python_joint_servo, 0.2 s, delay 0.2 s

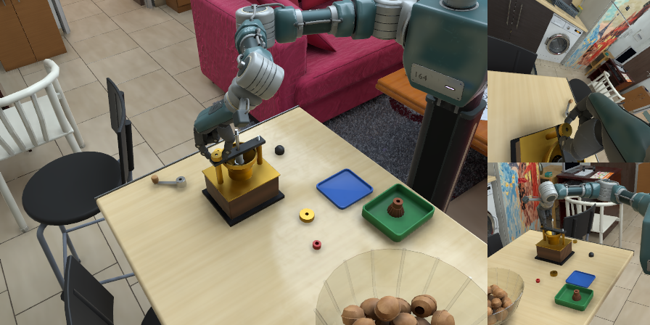R joints 91 38 -81 92 53 -107 96, 624 -190 169, 0 0 -100, 62 -78 0, 10, tips 12 29 124, 16 64 125, 6 45 63, -10 42 57, -22 41 51. Torso joints 676. Camera 1013 424 796, -45 -59 -67, -76 65 -7
arm.servo_j([1.586, 0.662, -1.416, 1.599, 0.933, -1.865, 1.682])
arm.gripper.move(0.010)
arm.move_thumb(0.012, 0.029, 0.124)
arm.move_index(0.016, 0.064, 0.125)
arm.move_middle(0.006, 0.045, 0.063)
arm.move_ring(-0.010, 0.042, 0.057)
arm.move_little(-0.022, 0.041, 0.051)
torso.move(0.676)

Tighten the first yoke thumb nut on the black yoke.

arm.servo_j([1.594, 0.802, -1.413, 1.707, 0.990, -1.580, 1.291])
arm.gripper.move(0.018)
arm.move_thumb(0.015, 0.023, 0.124)
arm.move_index(0.016, 0.070, 0.125)
arm.move_middle(0.006, 0.044, 0.065)
arm.move_ring(-0.010, 0.041, 0.058)
arm.move_little(-0.022, 0.040, 0.052)
torso.move(0.675)
